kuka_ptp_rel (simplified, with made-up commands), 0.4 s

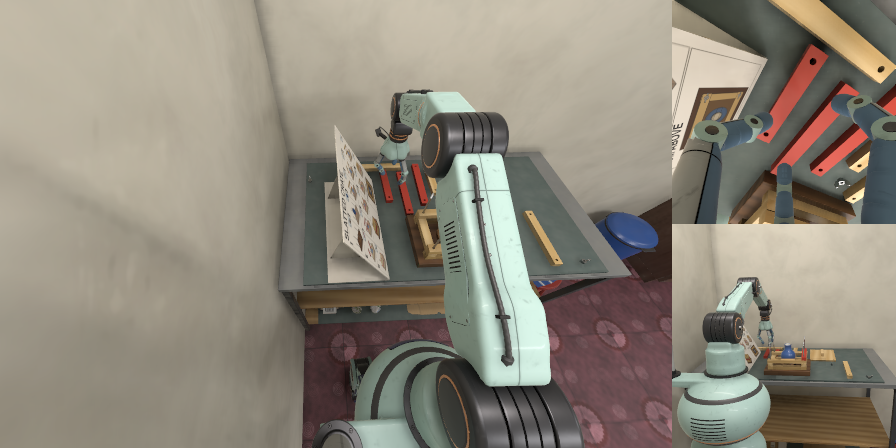R joints 2 60 54 0 62 87, 668 -22 98, 0 0 -100, 2 -100 0, 76, tips 0 -21 146, 50 30 147, -50 30 147. Torso joints 319. Base. Camera 38 207 737, 54 -3 -84, -5 -100 0

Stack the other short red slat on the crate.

PTP_REL {A1 -0.13, A2 3.87, A3 -1.66, A4 -0.02, A5 -2.21, A6 0.13}
GRIP(75.5)
